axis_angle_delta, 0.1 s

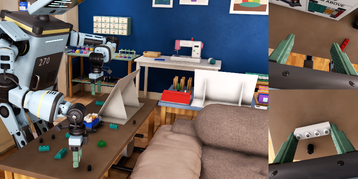R 526 -438 39, 1 -1 -100, -30 95 -1, 62. L 332 147 158, 0 0 -100, 0 -100 0, 70. Base. Camera 1056 -1364 655, -29 92 -28, 95 31 4

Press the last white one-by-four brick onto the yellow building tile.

right position: -0.9 4.4 1.0; rotation: 0.14 0.02 -0.99 2.1; gripper: 5.2
left position: 0.0 0.0 0.0
base: 0.0 0.0 0.0
